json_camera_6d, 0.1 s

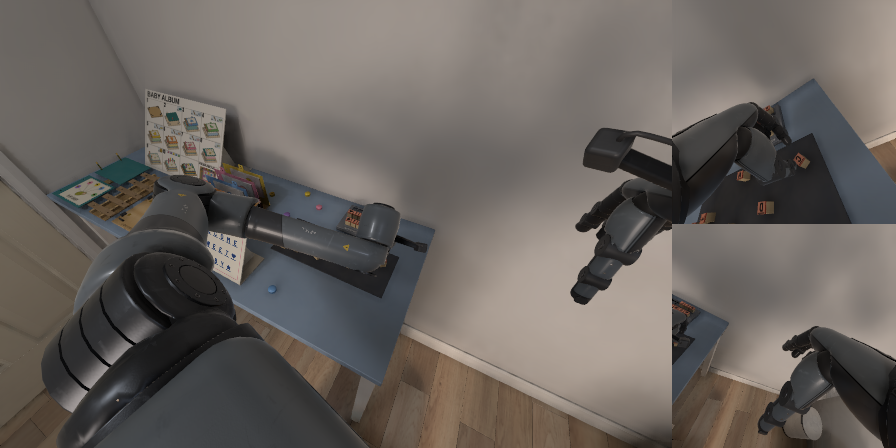R 294 37 297, 0 70 72, 65 -54 53, 96, tips 17 -13 122, 29 106 123, 6 107 125, -18 107 121. L 132 70 699, 0 70 71, -32 67 -67, 11, tips 16 -27 123, 25 -66 125, 6 -43 75, -13 -40 66. Camera 621, 0 -70 -72
{"right": {"position": [0.294, 0.037, 0.297], "rotation": [-0.759, -0.466, 0.455, 0.651, -0.543, 0.530], "gripper": 0.096, "thumb": [0.017, -0.013, 0.122], "index": [0.029, 0.106, 0.123], "middle": [0.006, 0.107, 0.125], "ring": [-0.018, 0.107, 0.121]}, "left": {"position": [0.132, 0.070, 0.699], "rotation": [0.948, 0.224, -0.227, -0.319, 0.673, -0.667], "gripper": 0.011, "thumb": [0.016, -0.027, 0.123], "index": [0.025, -0.066, 0.125], "middle": [0.006, -0.043, 0.075], "ring": [-0.013, -0.040, 0.066]}}

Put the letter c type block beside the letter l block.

{"right": {"position": [0.294, 0.037, 0.298], "rotation": [-0.759, -0.466, 0.454, 0.651, -0.543, 0.530], "gripper": 0.096, "thumb": [0.017, -0.013, 0.122], "index": [0.029, 0.106, 0.124], "middle": [0.006, 0.107, 0.125], "ring": [-0.018, 0.107, 0.121]}, "left": {"position": [0.132, 0.070, 0.699], "rotation": [0.999, -0.022, 0.026, 0.035, 0.709, -0.705], "gripper": 0.011, "thumb": [0.016, -0.027, 0.123], "index": [0.025, -0.066, 0.125], "middle": [0.006, -0.044, 0.075], "ring": [-0.013, -0.040, 0.066]}}
